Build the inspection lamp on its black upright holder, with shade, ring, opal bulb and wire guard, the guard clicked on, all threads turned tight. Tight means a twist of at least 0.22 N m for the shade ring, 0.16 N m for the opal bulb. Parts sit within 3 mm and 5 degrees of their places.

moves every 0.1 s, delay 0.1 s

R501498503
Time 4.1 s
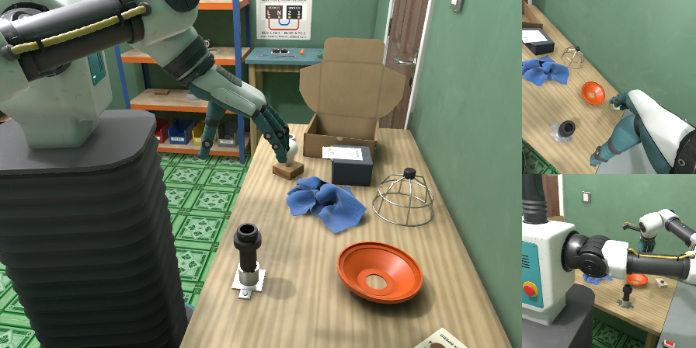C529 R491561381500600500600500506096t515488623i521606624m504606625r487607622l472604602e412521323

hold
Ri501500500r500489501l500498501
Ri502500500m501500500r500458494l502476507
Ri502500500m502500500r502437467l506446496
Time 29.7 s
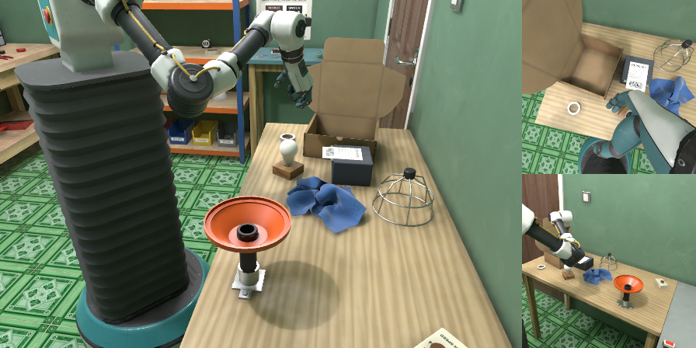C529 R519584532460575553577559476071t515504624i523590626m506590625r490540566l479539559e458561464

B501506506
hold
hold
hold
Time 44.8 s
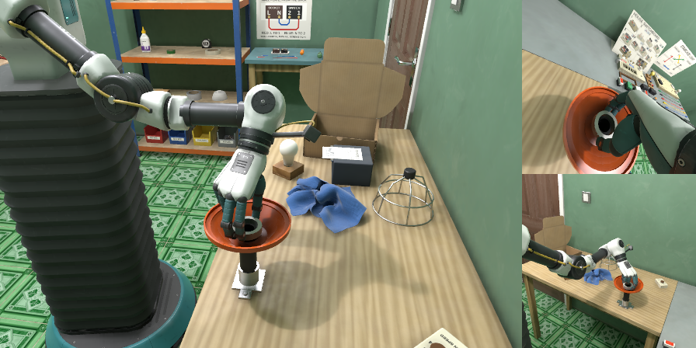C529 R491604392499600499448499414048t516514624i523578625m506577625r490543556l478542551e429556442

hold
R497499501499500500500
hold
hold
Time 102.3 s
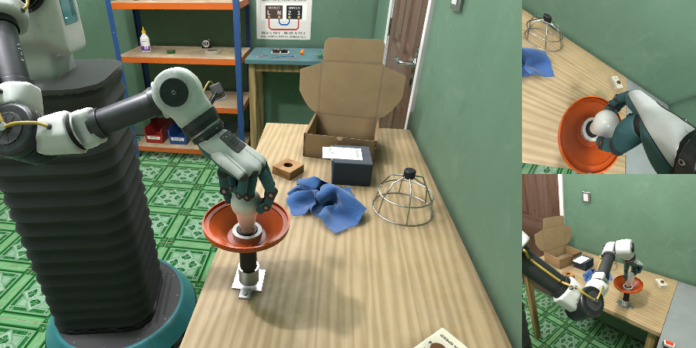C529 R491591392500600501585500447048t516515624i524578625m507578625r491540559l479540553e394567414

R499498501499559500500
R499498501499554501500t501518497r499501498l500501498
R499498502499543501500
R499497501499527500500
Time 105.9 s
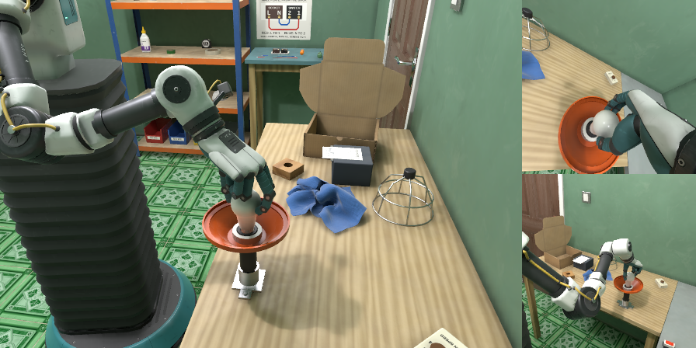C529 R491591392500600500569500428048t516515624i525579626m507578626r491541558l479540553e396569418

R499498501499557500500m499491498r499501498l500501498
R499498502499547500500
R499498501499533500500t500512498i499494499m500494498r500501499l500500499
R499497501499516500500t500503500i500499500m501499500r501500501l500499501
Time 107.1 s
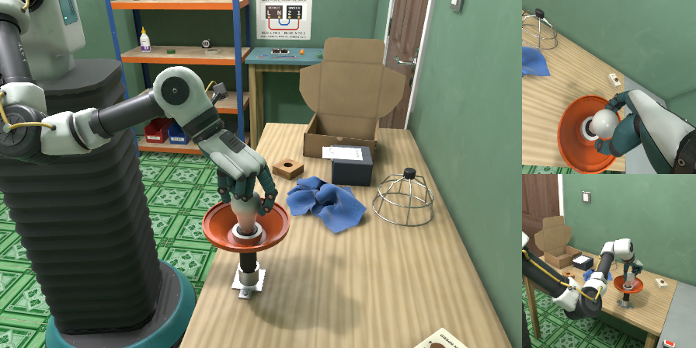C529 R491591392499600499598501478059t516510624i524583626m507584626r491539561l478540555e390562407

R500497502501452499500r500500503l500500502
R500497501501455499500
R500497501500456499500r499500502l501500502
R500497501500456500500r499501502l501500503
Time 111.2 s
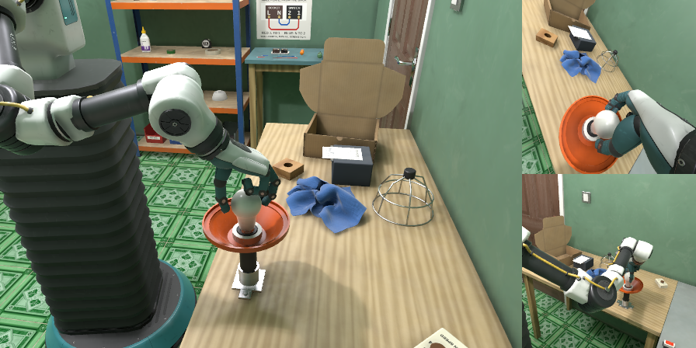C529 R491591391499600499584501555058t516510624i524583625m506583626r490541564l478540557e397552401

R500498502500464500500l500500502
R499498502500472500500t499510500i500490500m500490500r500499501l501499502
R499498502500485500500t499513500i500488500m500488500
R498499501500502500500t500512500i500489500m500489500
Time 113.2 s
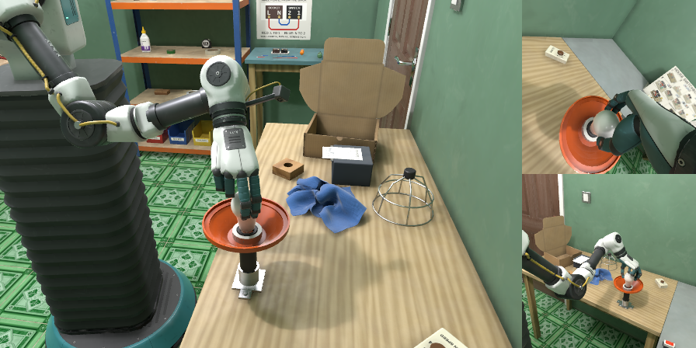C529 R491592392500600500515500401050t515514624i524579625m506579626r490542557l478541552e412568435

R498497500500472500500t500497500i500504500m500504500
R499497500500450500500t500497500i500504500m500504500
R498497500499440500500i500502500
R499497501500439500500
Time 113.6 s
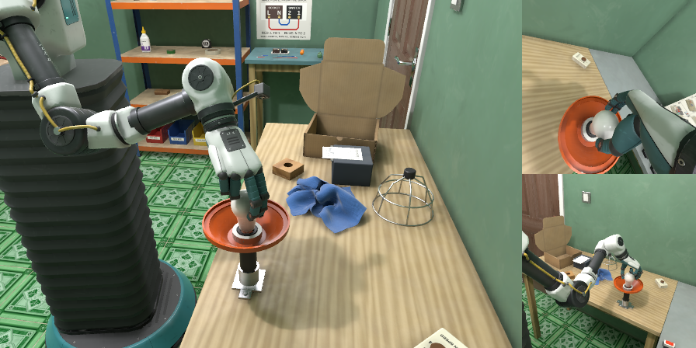C529 R491592391499600499574500433058t515511625i525583625m506584626r490540558l478540552e399570422

R500498503500441500500t500499500r500500502l501500502
R500498503501444499500r500500504l500500503
R500498503501448499500i499500500r500499504l500499503
R500497502501453499500r500500505l500500502
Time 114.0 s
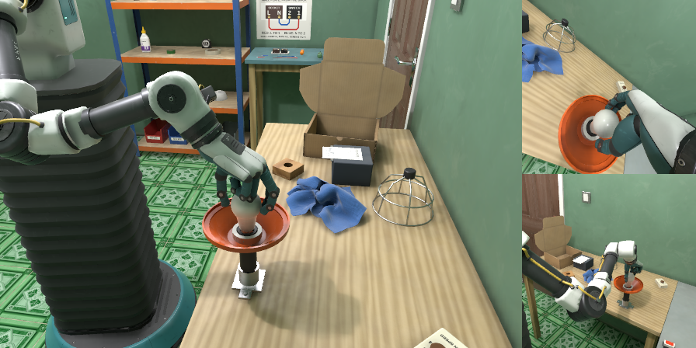C529 R491592392499600499600501504058t515510625i524583625m506584626r491540562l478539556e389559404

R500497502501456499500r500500504l500500502
R500497501501457499500
R500497501500457500500r500500502l500500502
R500497501500459500500l501499503
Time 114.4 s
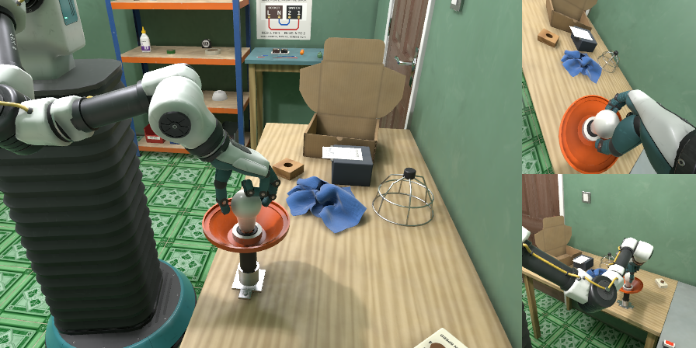C529 R491592391500600499583501555058t515510625i524583625m506584626r491540565l478540557e397552402

R500498502500464500500
R499498502500473500500t500510500i500489500m500489500
R499499502500486500500t500512500i500488500m500488500
R498499501500505500500t500511499i500493500m500489499
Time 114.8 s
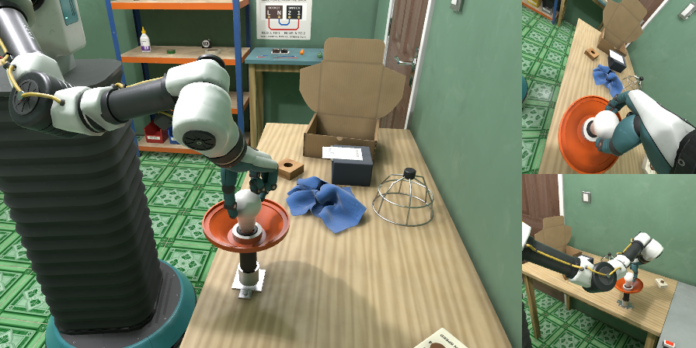C529 R492592392500600500557500582050t515513625i524578626m506577626r491540566l479539560e410548407

R498499499499526500500t500506499i500499500m500499499l500500499
R497499499499540500500t501513498i499497499m500497498r500500497l500500498
R498499500500546499500t502518497i499493499m500493497l501500497
R499499501500546499500i499491499m500491498r500500497
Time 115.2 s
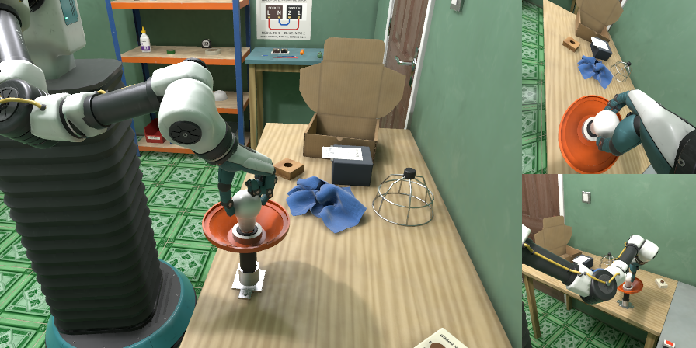C529 R491592392499600499588501548049t515516624i524580625m506580626r491540564l479539558e395553401

R499498502500544499500t501515498i499490499m500490498r499500497l501501497
R499498502500544499500
R500498502500545499500r500500497l500500498
R499498502500548500500r500501497l500500498
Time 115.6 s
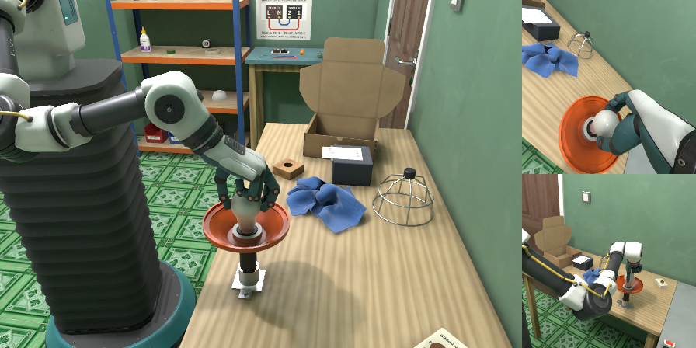C529 R491592392500600500597500477049t515515624i524579625m507579626r490540560l479539555e389561405

R499498501500553500500
R499498501499557500500r500501497l500501498
R499498501499559500500
R499498501499555500500
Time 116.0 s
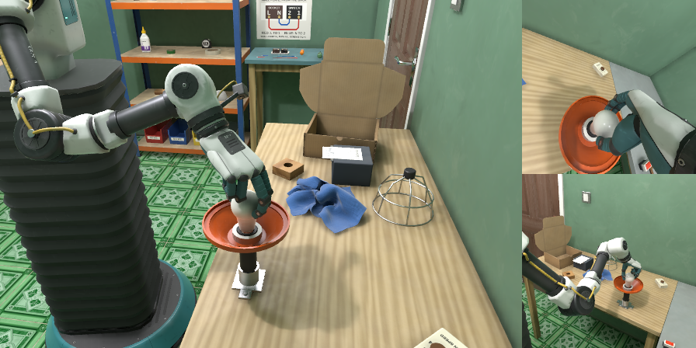C529 R491592392501600501558500419049t516515624i524579625m507579626r490541557l479540552e401571425

R499498501499544500500m499492498r499501499l500501499
R499498501499530501500
R498498500500515501500
Rr500502499l500501499
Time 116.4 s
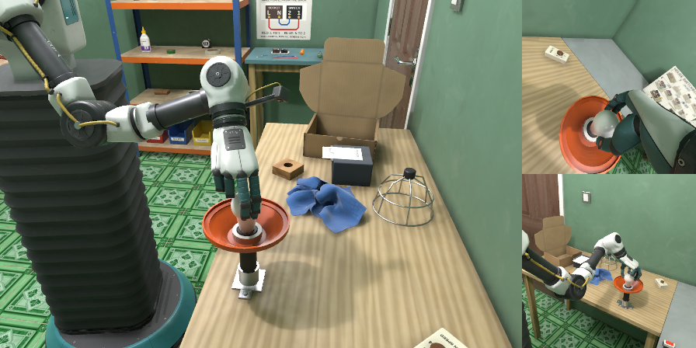C529 R491592392500600500515500401049t516515624i524579625m506579625r490542557l478541552e412568435

hold
R499498501499500500500
hold
hold
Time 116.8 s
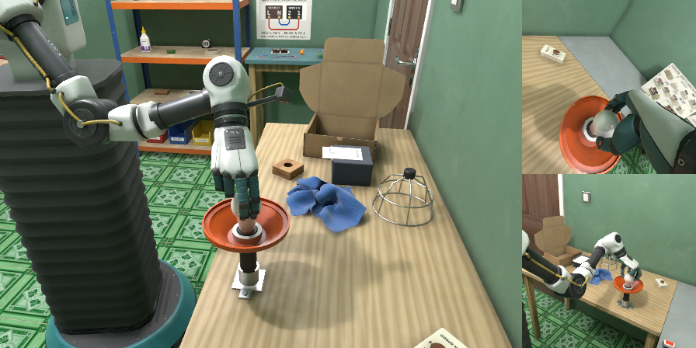C529 R491592392500600500515500401049t516515624i524579625m506579625r490543556l478542551e412568435

Rt500510499i499495499m500495499
R498497501t500502500i500499500m500499500
Rt500498500i500502500m500502500
Rt500496500i500504500m500504500
R499497501t500496500i500504500m500504500
Ri500502500
Rt500499500r500499502l500499501
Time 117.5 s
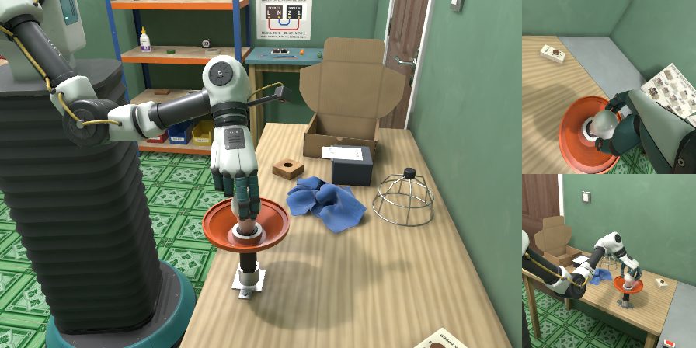C529 R491592392500600499515499401058t516510625i524583625m506583626r490543556l478542551e412568435

Rt499500500r500498506l501498505
R499498501500491500500r500498504l500498504
R499498500500469500500r500497504l501498506
R498499500500449500500r500498504
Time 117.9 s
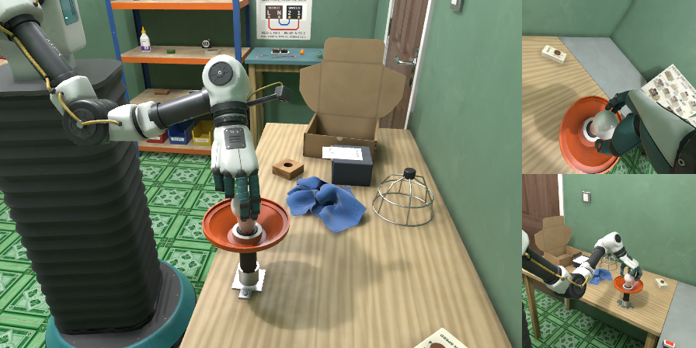C529 R491592392500600500533500406059t515510625i524583625m506584626r490541561l478539556e408570432

R498498500500441500500l501500504
R498498501500439500500
R499497502501443500500r500500502
R500497503501446500500r500501501
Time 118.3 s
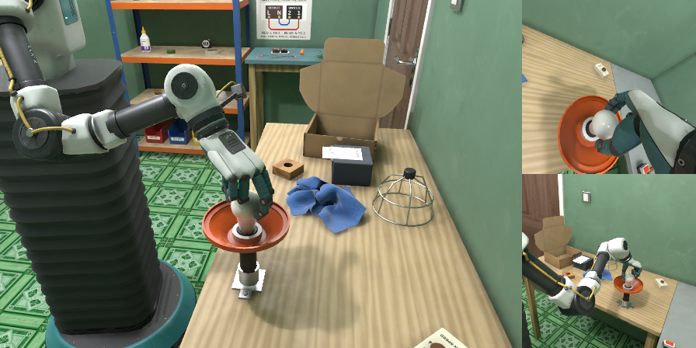C529 R491592391499600499593501462059t515510625i524583625m506584626r490539565l479539559e392565411

R500497502501450499500r500501501
R500498502501454499500
R500498501501457500500r500500501
R500497501501457500500
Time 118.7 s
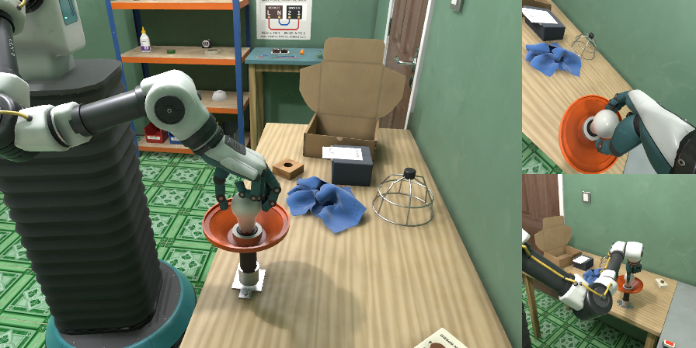C529 R491592392499600499596501529059t515510625i524583625m506584626r490540566l479539560e392555401

R500498500500457500500
R500498501500460499500
R500498502500465499500
R499498502500475500500t500512500i499488500m500488500
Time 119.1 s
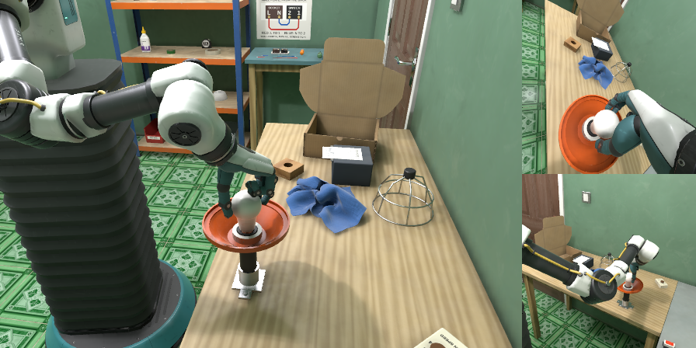C529 R491592392500600500569500572059t515510625i524583625m506584626r490540566l479539560e406550405

R498499502500487500500
R498499501500507500500t500506500i500489500m500489500
R497499499499528500500t500507499i500500499m500499498r500500499l500500499
R497499499499541500500t501514498i499498499m500497498r500500497l500500497
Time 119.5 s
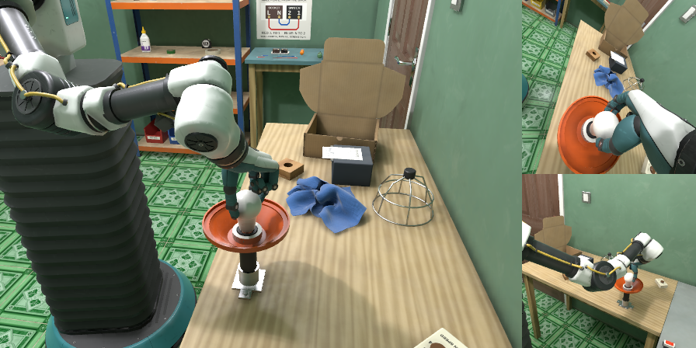C529 R491592392500600500569500572050t514513625i525577626m506577626r490540566l479539560e404551404

R497499500500545500500t502519497i498494499m500494497
R499499501501545499500t502516498i499491499m500491498r500500497l501500497
R500499502500545499500t502516497i499488498m500488497r500500497l501501498
R500498502500545499500r500500497l501501498
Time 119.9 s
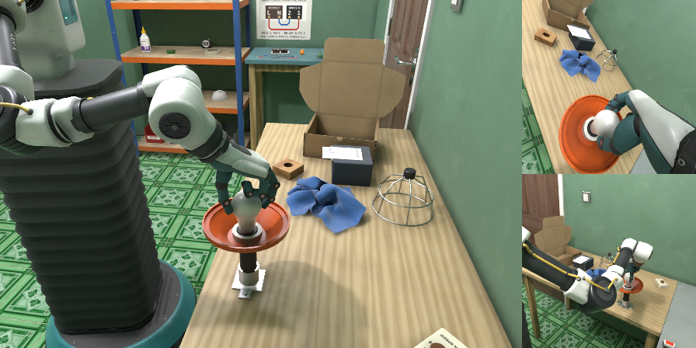C529 R491592392500600500597500525049t515516624i524579625m506580625r490540562l479540556e390556401

R499498502500546500500r500500497l500500498
R499498501500549500500t502517497i498490499r500500497l500500498
R499498501499554500500
R499498501499557500500m500490498r500501498l500501498
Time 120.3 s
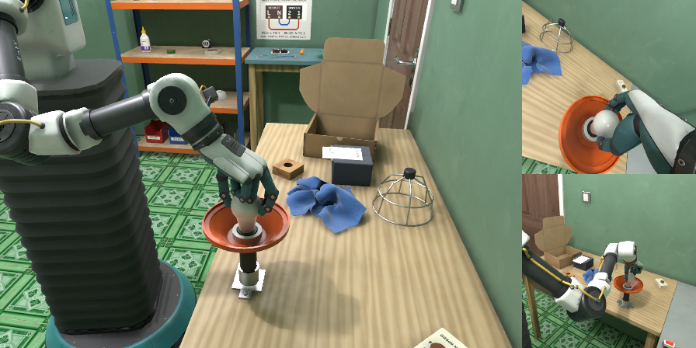C529 R491593392500600501590500457048t515515624i524578625m506578625r490540559l479540554e393567414

R499498501499559500500
R499498501499554500500
R499498501499543500500t501518497r500501499l500501499
R498498501499528501500
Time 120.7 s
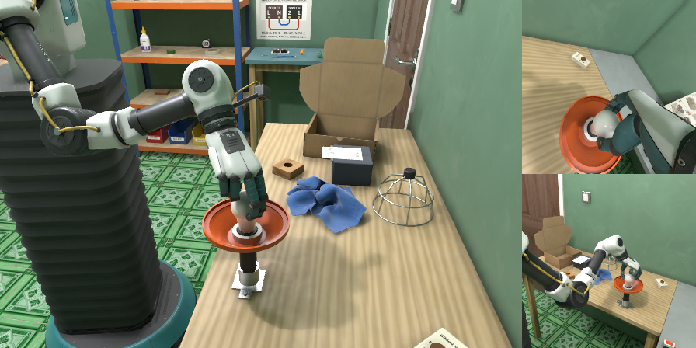C529 R491593392501600500533500406048t513515624i524578625m507579625r490541557l478541552e409570433

R497497501499514501500t505518498r499501499
hold
R498497501500501500500t507518498r499501499
hold
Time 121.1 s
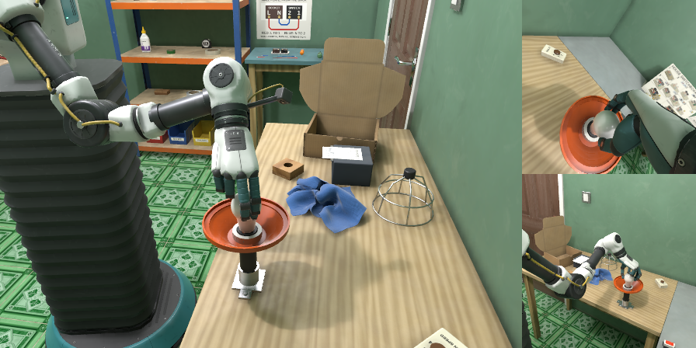C529 R491593392500600500515500401048t512515624i525578625m507579625r490542556l478542551e412569435

R498498501500506500500t508518498r500502499
R498498501500516500500
R498497501500520500500
R499498501500513500500
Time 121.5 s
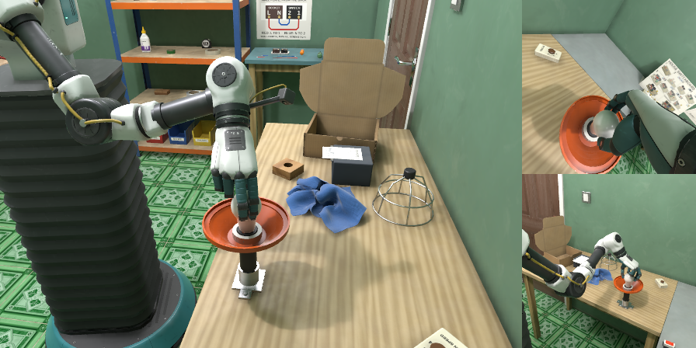C529 R491593392500600500502500400048t513515624i525578625m507578625r490543556l478542551e416566437

Rt509519497m499491498
hold
hold
Rt510519497
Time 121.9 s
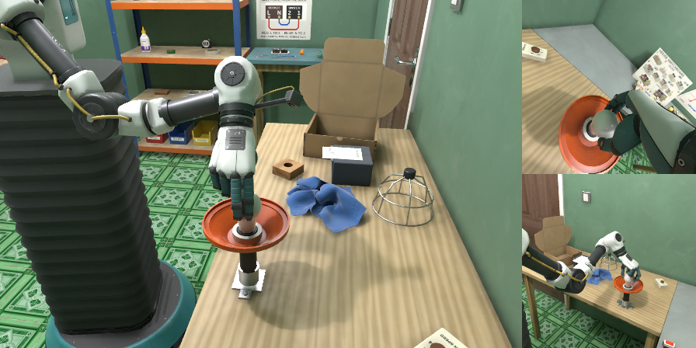C529 R491593392500600500495500400048t512515624i524578625m506577625r490543556l478542551e417566437

R500497501t509515498i498492499m500493498
Rt503506500i499497500m500497500
R500496501t500499500i500501500m500501500
R500495501t500497500i500503500m500503500
R500494501t500496500i500505500m500505500
R499490501t502488500i500512500m500513500r500499502l500500502
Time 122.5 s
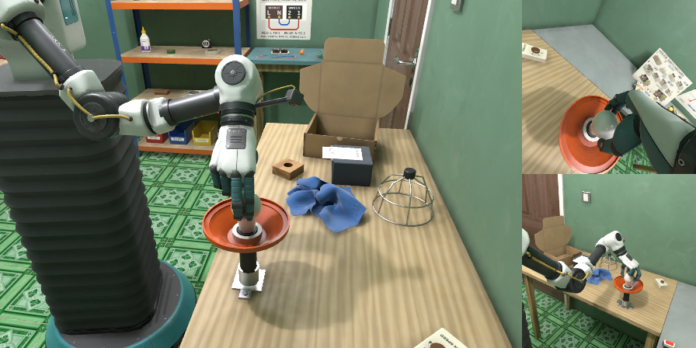C529 R491592392500600500494500400055t512512624i524582626m506581626r490543556l478542551e417565438

R498485501t502490500i500510500r500498506l501498505
R498478501t502494500i500506500m500506500r500498504l500499503
R498473501i499501500r500498506l501498505
R499468501t501500500r500499505
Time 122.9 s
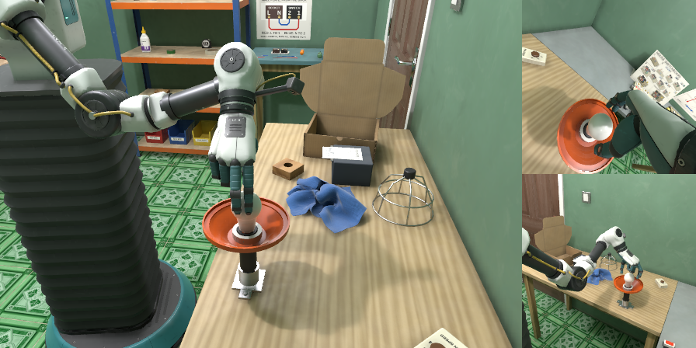C529 R491584392500600500494500400074t514502625i524591626m506591626r490541561l478540556e419564437

R500468501500499500500t501504500i500497500m500496500r500499505l501499504
R510473502500493500500t501511500i500490500m500488500
R520481502500487501500t501511500i500490500r500500501
R522487503500485501500t500509500i500490500m500495500
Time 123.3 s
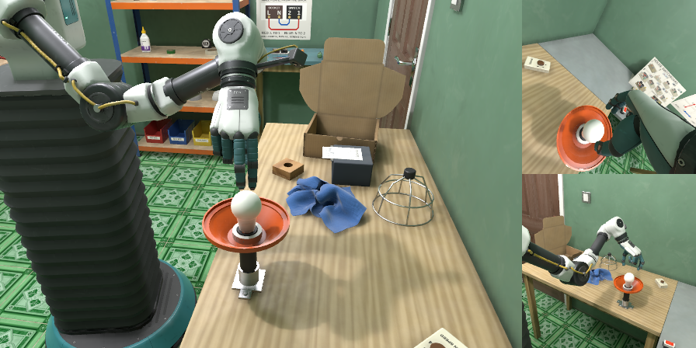C529 R495573392500600500504500400056t515511625i524583626m506581626r490540566l479539559e424559437

R518491503500487500500t500503500i500496500m500497500
R509494502500493500500t500502500i500497500
R502496501t500503500i500498500m500495499
Rt500501500i500499500m500499500
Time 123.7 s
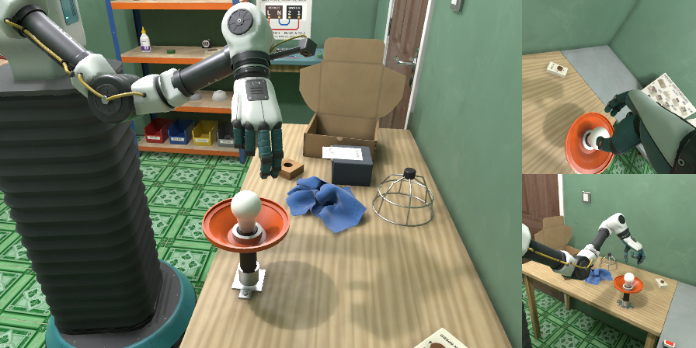C529 R500571392499600500515500401046t515516625i524577626m506577626r490540566l479539560e427556437

hold
Rm500501500
hold
hold
R499499501
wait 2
R499498501
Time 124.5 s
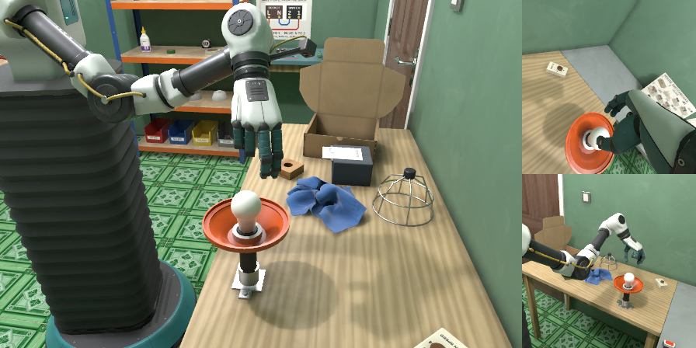C529 R500572392499600500515500401047t515516625i524577626m506578626r490540566l479539560e426556437

hold
B501500501
B506501503
B513503506
B521505510
B528507514
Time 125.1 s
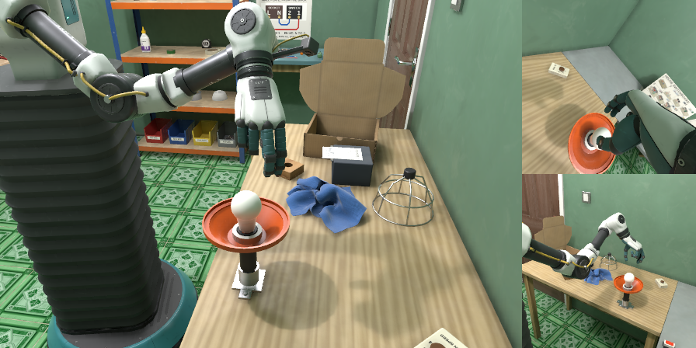C529 R504571395499600500516501401047t515516625i524577626m506578626r490540566l479539560e433556440

B533508517
B537509519
B541510520
R499498500 B544511522
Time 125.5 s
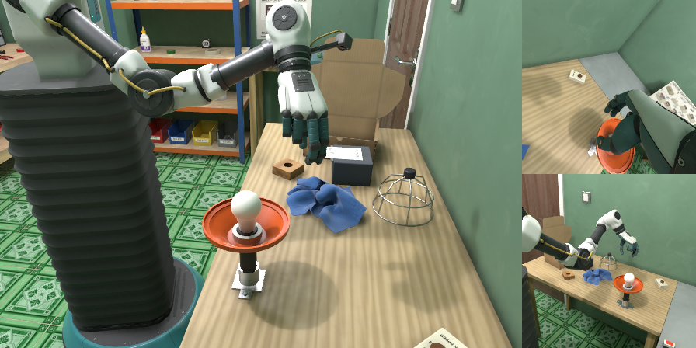C529 R526572407499600500521500402047t515516625i524577626m506578626r490540566l479539560e452556449

B545511523
B545511523
B543511522
B541511520
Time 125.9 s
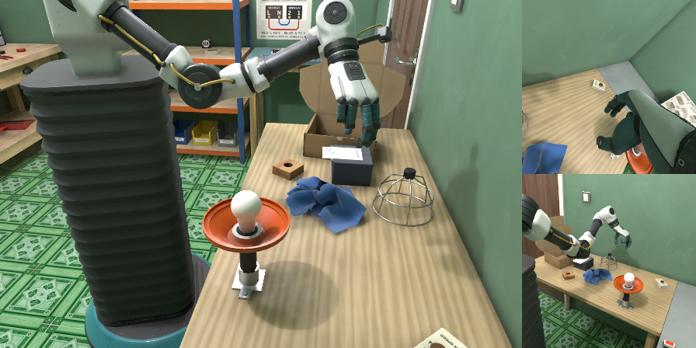C529 R552572425499600500528500404047t515516625i524577626m506578626r490540566l479539560e475556461

B537509518
B533508516
B526506514
B520505510
